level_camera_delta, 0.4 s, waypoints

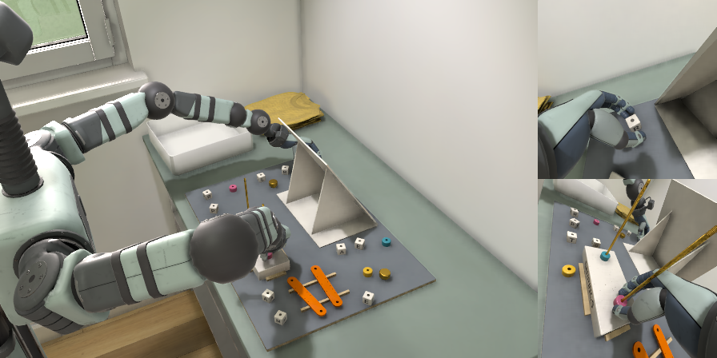R -61 816 856, -20 97 13, 44 -3 90, 16, tips 13 26 105, 20 54 106, 6 55 105, -9 35 50. L 60 844 1224, 32 85 -42, -79 0 -61, 33, tips 13 -16 105, 20 -62 105, 5 -62 105, -8 -33 55. Base. Camera 1629, -4 58 81, 100 7 0

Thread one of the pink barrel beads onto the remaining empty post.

R500501500500500500495t501504499i500499500m500499500r500500502 L500500500500500500501t500501500i500499500m500500500r500500500 B500500500
